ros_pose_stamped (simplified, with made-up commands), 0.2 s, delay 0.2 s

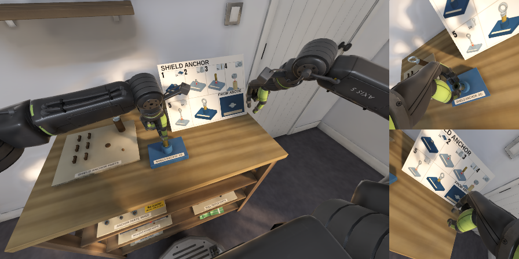R 425 -364 191, 1 0 -100, 100 0 1, 9, tips 15 30 124, 15 63 125, 7 44 74, -10 40 66, -21 39 60. L 471 -40 115, -22 -9 -97, -96 -13 23, 19, tips 15 -29 124, 24 -62 126, 6 -64 125, -10 -43 56, -22 -42 51. Base. Camera 99 -30 498, 66 -23 -71, -33 -94 0
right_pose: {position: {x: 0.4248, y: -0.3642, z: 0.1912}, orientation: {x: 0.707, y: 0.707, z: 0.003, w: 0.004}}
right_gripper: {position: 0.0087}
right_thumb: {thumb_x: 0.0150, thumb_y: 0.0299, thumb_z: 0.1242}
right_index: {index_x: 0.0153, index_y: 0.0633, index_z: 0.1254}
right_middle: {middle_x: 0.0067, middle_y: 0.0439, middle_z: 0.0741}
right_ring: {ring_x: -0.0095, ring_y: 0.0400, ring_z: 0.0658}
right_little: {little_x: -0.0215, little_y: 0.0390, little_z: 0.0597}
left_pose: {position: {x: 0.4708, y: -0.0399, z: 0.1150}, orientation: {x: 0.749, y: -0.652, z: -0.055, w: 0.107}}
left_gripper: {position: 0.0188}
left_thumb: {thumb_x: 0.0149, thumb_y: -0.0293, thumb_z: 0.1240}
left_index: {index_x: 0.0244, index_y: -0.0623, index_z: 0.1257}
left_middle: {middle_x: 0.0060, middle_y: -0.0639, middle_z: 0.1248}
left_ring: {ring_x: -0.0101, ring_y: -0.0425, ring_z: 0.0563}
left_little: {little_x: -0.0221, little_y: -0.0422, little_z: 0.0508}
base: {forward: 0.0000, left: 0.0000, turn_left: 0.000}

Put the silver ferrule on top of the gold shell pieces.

right_pose: {position: {x: 0.4246, y: -0.3640, z: 0.1914}, orientation: {x: 0.707, y: 0.707, z: 0.003, w: 0.005}}
right_thumb: {thumb_x: 0.0154, thumb_y: 0.0299, thumb_z: 0.1243}
right_index: {index_x: 0.0152, index_y: 0.0633, index_z: 0.1257}
right_middle: {middle_x: 0.0066, middle_y: 0.0439, middle_z: 0.0742}
right_little: {little_x: -0.0213, little_y: 0.0390, little_z: 0.0597}
left_pose: {position: {x: 0.4688, y: -0.0398, z: 0.1090}, orientation: {x: 0.751, y: -0.659, z: 0.017, w: 0.030}}
left_gripper: {position: 0.0038}
left_thumb: {thumb_x: 0.0154, thumb_y: -0.0363, thumb_z: 0.1223}
left_index: {index_x: 0.0231, index_y: -0.0584, index_z: 0.1245}
left_middle: {middle_x: 0.0060, middle_y: -0.0609, middle_z: 0.1238}
left_ring: {ring_x: -0.0103, ring_y: -0.0427, ring_z: 0.0562}
left_little: {little_x: -0.0217, little_y: -0.0422, little_z: 0.0507}
